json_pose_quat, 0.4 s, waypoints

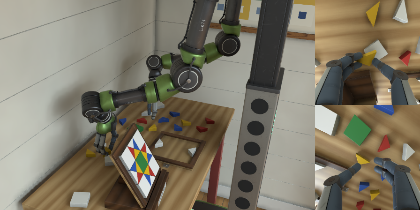R 363 -24 74, 6 3 -100, 51 -86 1, 30, tips 0 -24 145, 12 23 147, -12 23 147. L 410 325 75, 0 0 -100, -21 -98 0, 20, tips 0 18 145, 12 -20 147, -12 -19 146. Base. Camera -176 1320 846, 32 -84 -45, -93 -37 3
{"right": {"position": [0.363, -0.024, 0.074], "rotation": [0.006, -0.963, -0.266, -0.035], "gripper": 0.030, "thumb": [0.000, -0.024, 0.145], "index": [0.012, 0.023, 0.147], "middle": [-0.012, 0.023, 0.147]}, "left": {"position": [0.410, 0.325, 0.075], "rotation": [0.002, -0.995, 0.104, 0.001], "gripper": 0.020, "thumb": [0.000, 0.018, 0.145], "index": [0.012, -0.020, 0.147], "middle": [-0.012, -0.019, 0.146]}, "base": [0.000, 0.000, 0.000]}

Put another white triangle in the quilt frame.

{"right": {"position": [0.428, -0.116, 0.066], "rotation": [0.003, -0.963, -0.271, -0.004], "gripper": 0.029, "middle": [-0.012, 0.022, 0.146]}, "left": {"position": [0.291, 0.207, 0.076], "rotation": [0.001, -0.984, 0.181, 0.001], "gripper": 0.006, "thumb": [0.000, 0.013, 0.143], "index": [0.012, -0.015, 0.145], "middle": [-0.012, -0.016, 0.145]}}
